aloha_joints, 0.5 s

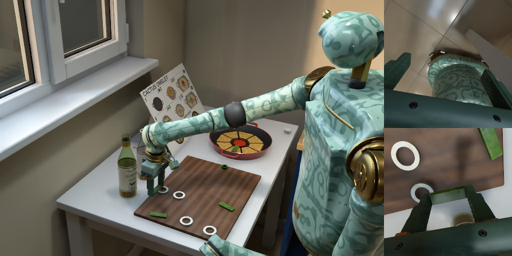R joints 61 24 -58 63 88 -106 89, 576 -227 820, 1 -1 -100, 44 90 0, 54. L joints 7 -2 -12 98 40 -122 53, 377 165 709, 0 0 -100, 0 -100 0, 110. Torso joints 336. Base. Camera 442 931 1662, 1 -89 -46, -100 -4 4
[0.126, -0.042, -0.203, 1.705, 0.695, -2.130, 0.931, 1.00, 1.071, 0.423, -1.007, 1.091, 1.531, -1.851, 1.559, 0.49, 0.336, 0.000, 0.000, 0.000]

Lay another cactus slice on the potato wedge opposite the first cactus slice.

[0.126, -0.042, -0.203, 1.706, 0.694, -2.130, 0.932, 1.00, 0.914, 0.795, -0.944, 1.485, 1.649, -1.874, 1.565, 0.49, 0.336, 0.000, 0.000, 0.000]
